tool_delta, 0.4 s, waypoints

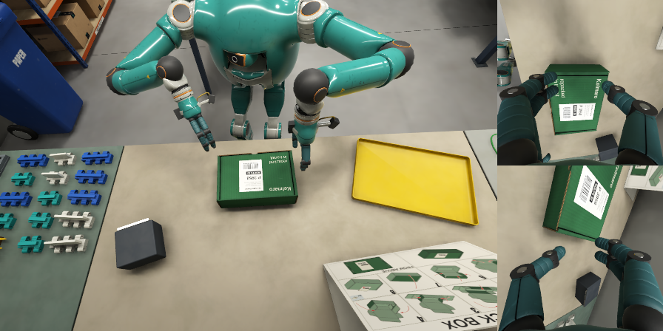R -184 627 406, 33 73 -60, 36 -68 -64, 44, tips 0 -31 146, 12 30 147, -12 30 147. L 101 614 344, 1 99 -14, 3 -14 -99, 66, tips 0 42 145, 12 -42 146, -12 -41 147. Base. Camera 785, -8 89 45, 100 9 0

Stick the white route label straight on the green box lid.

R484504496500500500501t500500500i500500500m500500501 L518501496500501500501i500500500m500500500 B500501500
